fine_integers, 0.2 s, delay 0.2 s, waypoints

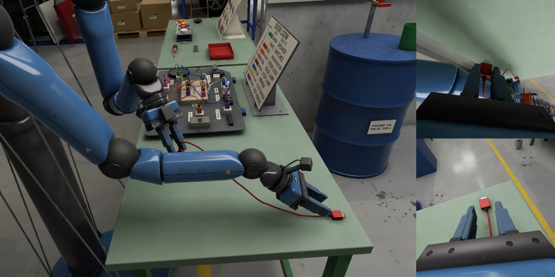R 765 -144 50, 83 0 -55, -1 -100 0, 37. L 380 -82 164, 42 -39 -82, 68 73 0, 23. Base. Camera 561 -708 634, -12 82 -56, 99 12 -4
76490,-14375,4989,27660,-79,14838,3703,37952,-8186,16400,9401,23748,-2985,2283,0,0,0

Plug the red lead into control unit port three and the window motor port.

79566,-14087,2356,27990,411,14556,3703,38060,-8189,16339,9373,23784,-3005,0,-13,45,1
